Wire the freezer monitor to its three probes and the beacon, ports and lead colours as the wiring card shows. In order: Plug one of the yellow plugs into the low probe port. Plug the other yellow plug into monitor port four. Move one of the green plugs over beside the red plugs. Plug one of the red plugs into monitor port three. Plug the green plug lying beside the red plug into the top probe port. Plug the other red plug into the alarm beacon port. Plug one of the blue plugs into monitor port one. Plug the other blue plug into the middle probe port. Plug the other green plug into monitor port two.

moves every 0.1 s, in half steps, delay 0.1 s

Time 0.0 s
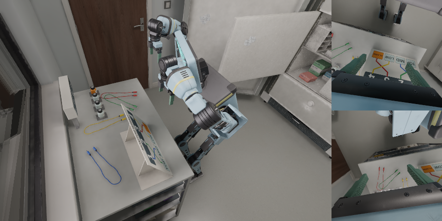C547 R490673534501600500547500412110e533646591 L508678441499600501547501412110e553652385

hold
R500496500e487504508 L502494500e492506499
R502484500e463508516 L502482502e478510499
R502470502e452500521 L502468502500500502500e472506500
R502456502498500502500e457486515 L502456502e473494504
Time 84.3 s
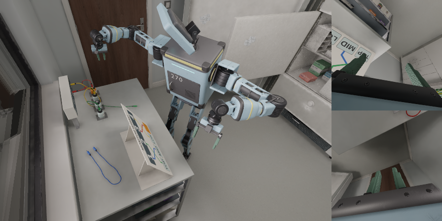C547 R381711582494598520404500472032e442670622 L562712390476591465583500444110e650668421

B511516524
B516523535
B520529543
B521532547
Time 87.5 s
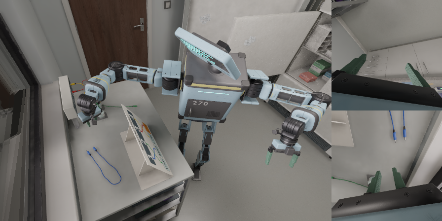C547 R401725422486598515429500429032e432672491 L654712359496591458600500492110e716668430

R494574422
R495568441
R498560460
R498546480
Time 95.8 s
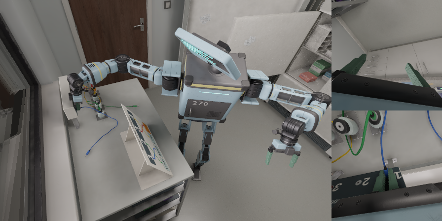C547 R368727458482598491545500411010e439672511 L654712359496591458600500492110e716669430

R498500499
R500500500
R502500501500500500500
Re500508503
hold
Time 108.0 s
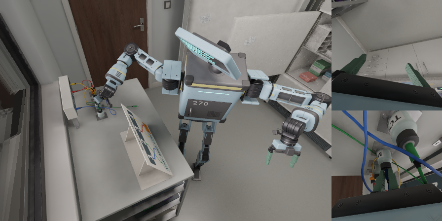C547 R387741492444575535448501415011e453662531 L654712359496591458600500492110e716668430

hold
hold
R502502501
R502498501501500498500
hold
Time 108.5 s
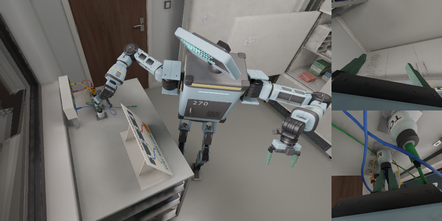C547 R387741492445575535448502414011e453662531 L654712359496591458600500492110e716668430

hold
hold
R502498501500500500521
hold
hold
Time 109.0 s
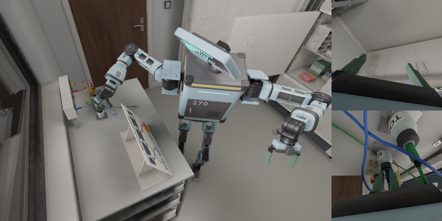C547 R387740493445575535448502414022e453661531 L654712359496591458600500492110e716668430

hold
R500496497
R504490495
R512476494
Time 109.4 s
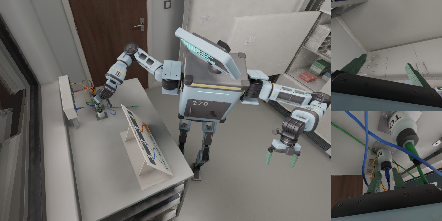C547 R388740492445575535448502414032e453661531 L654712359496591458600500492110e716668430

R519460489e511492509
R521440486e514488511
R520422488e517480513
R523418490502498494500e519474512
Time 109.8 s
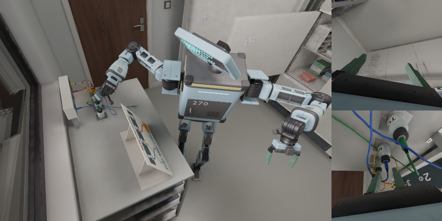C547 R391729490445576535448502414032e456659533 L654712359496591458600500492110e716668430

R529428495505496484500e518474506
R542448495509490472500e515474504
R562472495512484459500e510478500
R578490495512478449500e507484501
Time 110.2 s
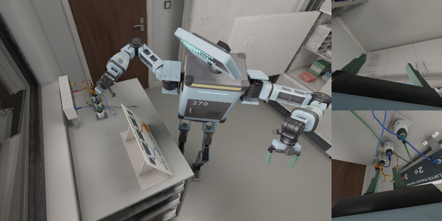C547 R400715488455582536455514412032e460653535 L654712359496591458600500492110e716669430

R586500493510474442500e503488500
R590504492507474439500e500494500
R593506491502472438500e498502499
R591508490498470438500e499508502
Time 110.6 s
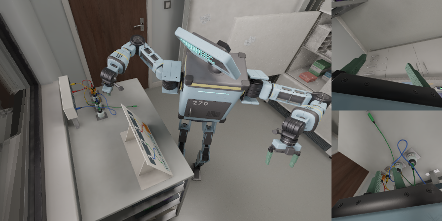C547 R419714487486592536483534407032e461650535 L654712359496591458600500492110e716668430

R590508491494470439500e498512503
R587516492489470439500e495520504
R581528490487472439500e494510498
R570538491483474444500e493504492
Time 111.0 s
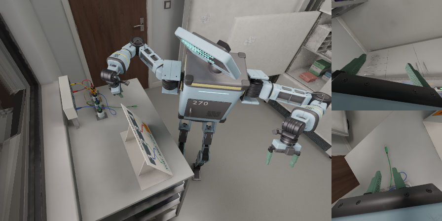C547 R438717485522592532521527406032e461653536 L654712359496591458600500492110e716668430

R562542492481476450500e491516495
R548538494482480458500
R531528496488486470500
R517516498492494484500
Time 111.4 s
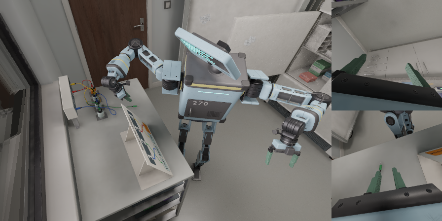C547 R451725484548584526542504409032e459656535 L654712359496591458600500492110e716668430

hold
R503502500498500499500
R500500500
hold
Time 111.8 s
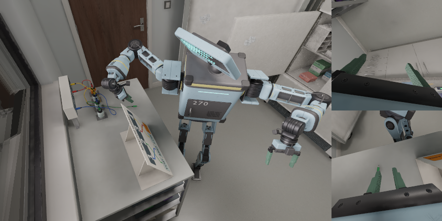C547 R452726484552582525544500410032e458658535 L654712359496591458600500492110e716668430

B500500496
B500500483
B500500466
B500500451
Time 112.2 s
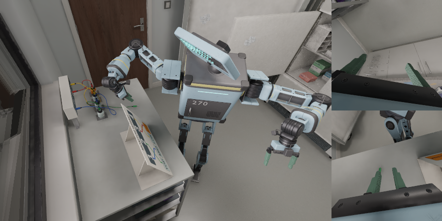C547 R452726488553582523541500409032e459658538 L650712357495591458599500489110e715668428

B500500441
B500500436
B500500436
B500500442
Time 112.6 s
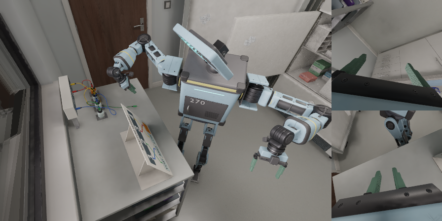C547 R456726511556582513523500403032e471658557 L627712346487591460596500471110e704668405

B500500453
B500500468
B500500485
hold
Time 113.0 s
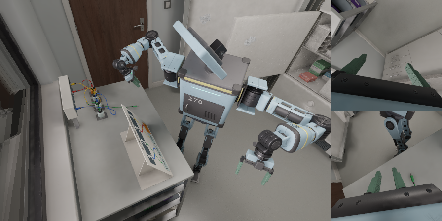C547 R461726526557582506511500401032e484658572 L610712341483591462591500459110e692668387

hold
hold
hold
R492510493
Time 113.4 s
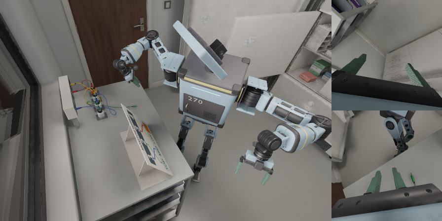C547 R461726526557582506511500401032e484658573 L610712341482591462591500459110e692668387

R485524482
R476542469
R473554462
R476556458
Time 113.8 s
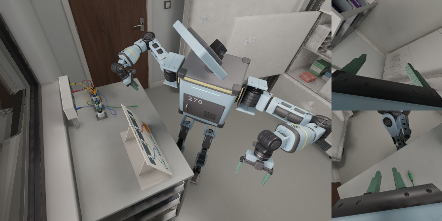C547 R457733521557582506511500401032e479660570 L610712341482591462591500459110e692668387

R483554461
R493540470
R499524483
R502510492
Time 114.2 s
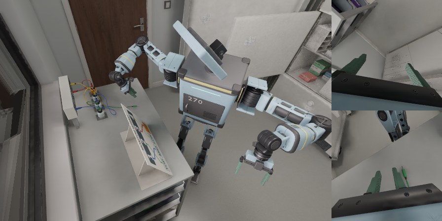C547 R455743514557582506511500401032e468664564 L610712341482591462591500459110e692668387

R501504498
R500500500500498500500
hold
R499502497e499508502
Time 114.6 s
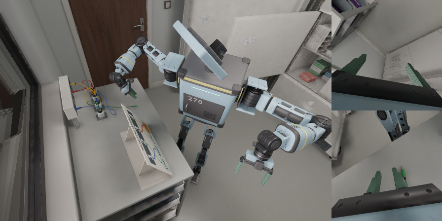C547 R455744513557582507512500401032e467664563 L610712341482591462591500459110e692668387

R500510481
R502520461500496500500
R502534444500494500500
R501542439500494500500
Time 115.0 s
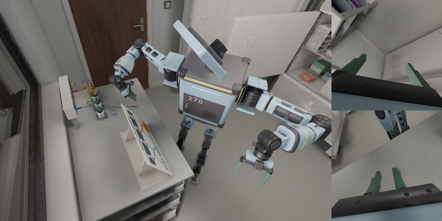C547 R455747507557582508514500401032e464666561 L610712341482591462591500459110e692668387

R501546458
R499546483
R499540497
R500528500
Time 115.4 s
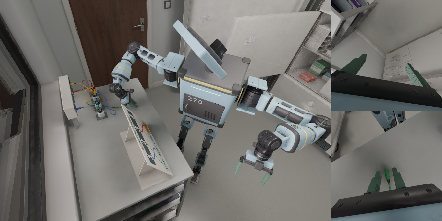C547 R455757500557582509516500401032e455670553 L610712341482591462591500459110e692668387

R500514500
hold
hold
hold
R500514500499500502468
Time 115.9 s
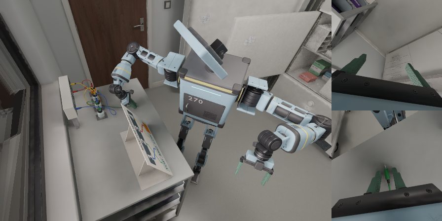C547 R455758500557581509516500401032e454670552 L610712341482591462591500459110e692668387

hold
hold
hold
R501512498
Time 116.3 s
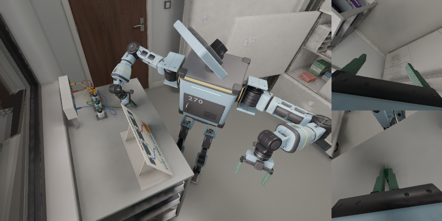C547 R455758500557582509516500401010e454670552 L610712341482591462591500459110e692668387

R501504498
R501494498e508504509
R501470498
R501446498
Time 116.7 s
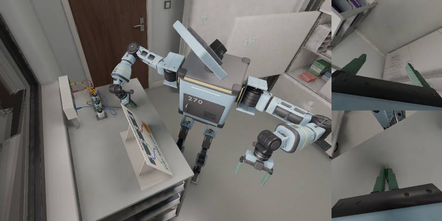C547 R455757500557582509516500401010e455670552 L610712341482591462591500459110e692668387

R498430499503506503500
R490422499508516509500
R480424496514530515500e527488526
R472428495518542521500e526490523
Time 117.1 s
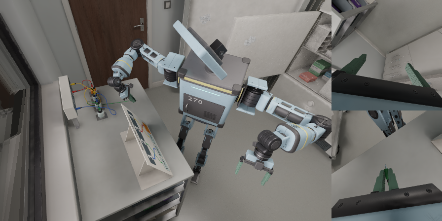C547 R453741499553585508507504400010e460667557 L610712341482591461591500459110e692668387

R464432494520552523500e523488518
R460434493519558525500e520484515
R461436491515562526500e519484513
R461436491513564525500e517484512
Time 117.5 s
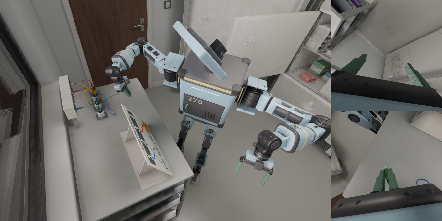C547 R445726498538593502466516407010e465665562 L610712341482591462591500459110e692669387

R458440493511564525500e513486506
R452444493509564524500e509486505
R444456490505564523500e503488499
R437468488501566521500e497490495
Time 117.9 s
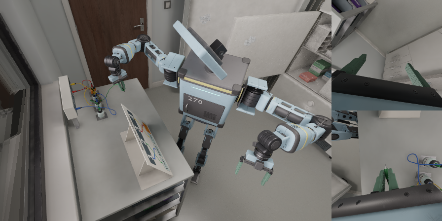C547 R435714496518598495424511436010e468662563 L610712341482591461591500459110e692668387

R428480487498566520500e492494493
R420486486495566522500e490496492
R418490488491566520500e487496489
R420490486489566520500e487500489
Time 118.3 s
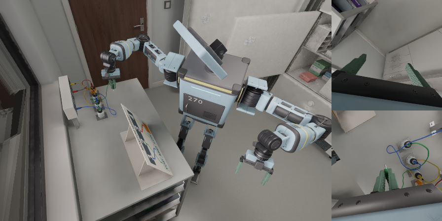C547 R419709493499599489402497481011e466660562 L610712341482591462591500459110e692668387

R420488486486564518500
R420490486482564517500
R420490486478564516500
R420492486476564515500
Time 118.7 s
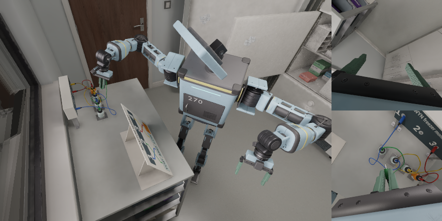C547 R401707490479596483406485531011e463660559 L610712341482591462591500459110e692668387

R420498488474562515500e483512486
R422506487470560513500
R424518488468558513500
R428526489468554513500
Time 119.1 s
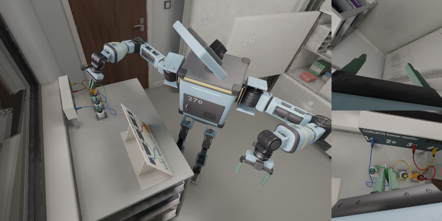C547 R384707487460589478433488573011e459662556 L610712341482591462591500459110e692668387

R437538488472542510500
R446550486479528506500
R456560488490516505500
R466562487497506503500
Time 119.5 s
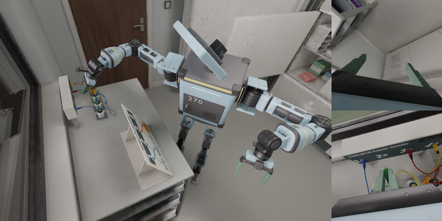C547 R371716484448582475457500590011e455664552 L610712341482591462591500459110e692668387

R478548491
R487532494500500500500
hold
R500504500
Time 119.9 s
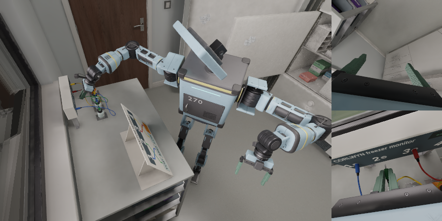C547 R366726482447581475458500591011e451666548 L610712341482591462591500459110e692668387

hold
hold
R490504497501498498500
R483506494
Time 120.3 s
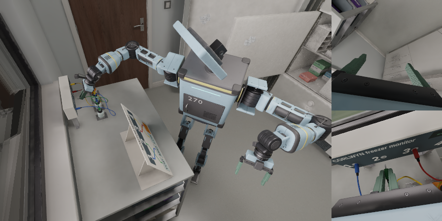C547 R366726482447581476458500591011e451666547 L610712341482591462591500459110e692668387

R480504491501498498500
R481502494
R485500493
R489498494
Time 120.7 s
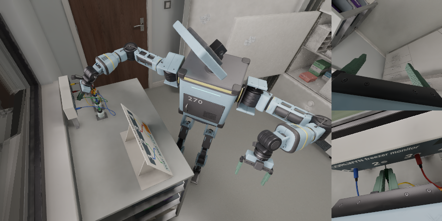C547 R362727480449582475457500590011e448668544 L610712341482591462591500459110e692668387

R489500494
R487500494
R491500495
hold
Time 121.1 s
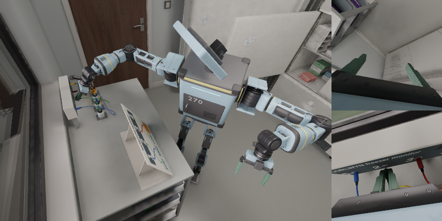C547 R360727479449582475457500590011e447669542 L610712341482591462591500459110e692668387

hold
hold
R489500496499500502500
R480502491499500504500
R478502491
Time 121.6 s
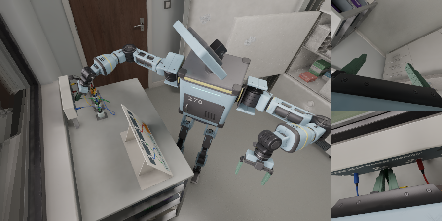C547 R359727479449582475456500590011e446669541 L610712341482591462591500459110e692668387

R480502491499500504500
R484502492
hold
hold
R482502492
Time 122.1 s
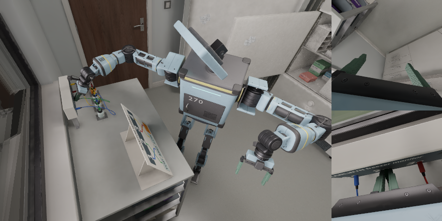C547 R358727478449582475456500590011e445670539 L610712341482591461591500459110e692668387

R480502491496500505500
hold
hold
R487502494499502504500
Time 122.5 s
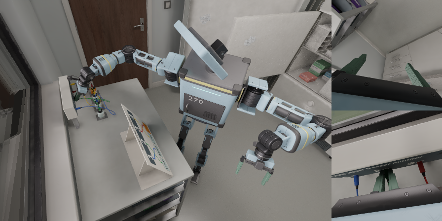C547 R358727478449582475456500590011e445670539 L610712341482591461591501459110e692668387

R492502498
R494502498
hold
R493502496499500502500
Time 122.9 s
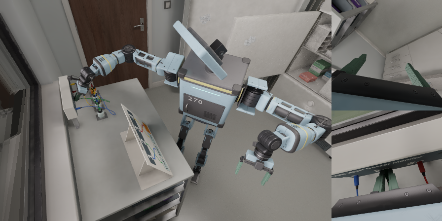C547 R358727478449582475457500590011e445670539 L610712341482591461591500459110e692668387

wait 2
R498502499
R500502500
R502502501500500500500
hold
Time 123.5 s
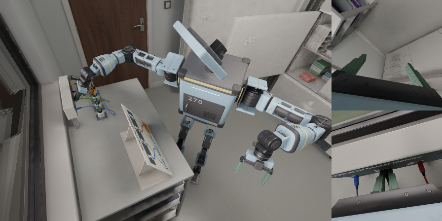C547 R358727478448582475457500590011e446670540 L610712341482591462591500459110e692668387

hold
R502502501501500498521
hold
R500500500500500500500
hold
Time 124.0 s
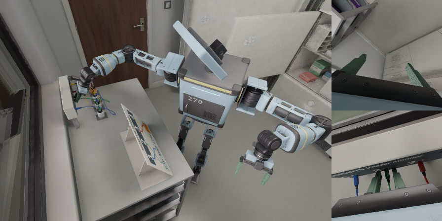C547 R358727478449582475457500590032e446670540 L610712341482591462591500459110e692668387

R501496503
R505488504
R513476506e510500516
R522462511
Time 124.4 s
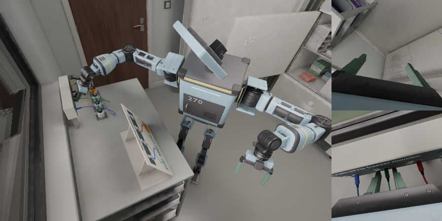C547 R359725479448582475457500590032e446669541 L610712341482591462591500459110e692668387

R537452521499500502500
R555450537499500504500
R572454551497500503500
R583460563496500505500e579476579
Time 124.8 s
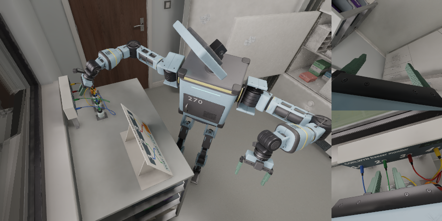C547 R368715485447581475457500590032e453666549 L610712341482591462591500459110e692668387

R591466570498500508500e595480582
R595472571496500507500e605482577
R593472570496500507500e608486567
R586476564496500505500e606492556
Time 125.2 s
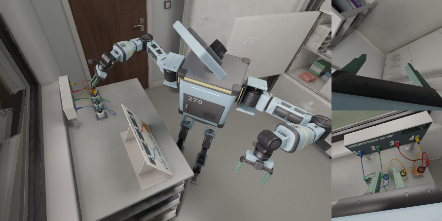C547 R388708500442577473457500590032e473661567 L610712341482591461591500459110e692668387

R569480552499502504500e590496540
R547486536499500504500
R525494519
R510498508
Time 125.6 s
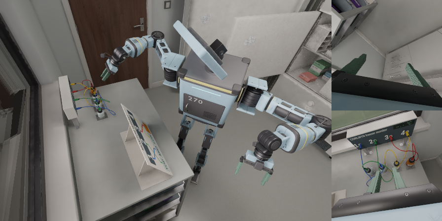C547 R401704510439574472458500591032e492660576 L610712341482591462591500459110e692668387

hold
hold
hold
hold
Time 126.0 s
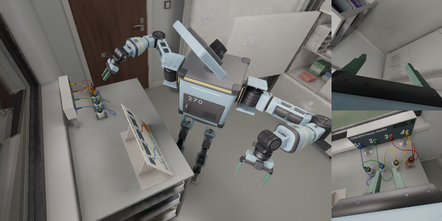C547 R402704511439574472457500590032e494660577 L610712341482591462591500459110e692668387

hold
hold
hold
hold
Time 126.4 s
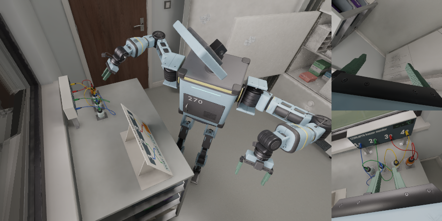C547 R402704511439574472457500590032e494660577 L610712341482591462591500459110e692668387

done
